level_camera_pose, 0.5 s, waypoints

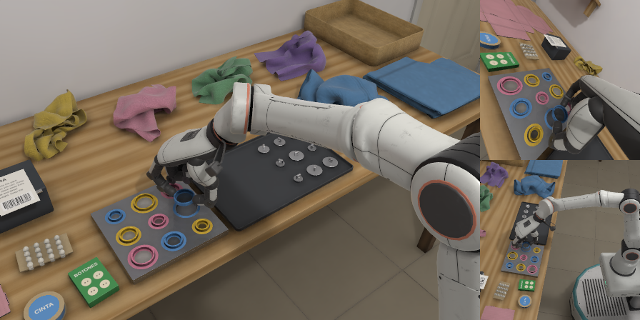R -106 708 692, 0 100 -1, -91 1 41, 24, tips 24 36 154, 24 97 156, 9 64 89, -15 61 80, -31 60 72. Camera 1529, 1 65 76, 100 -2 0
R474677423500600499409501541024t500500500i500500500m500500500r500500500l500500500

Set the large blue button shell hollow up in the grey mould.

R474681423500600499409500541008t500504499i501496499r500501500l501500500
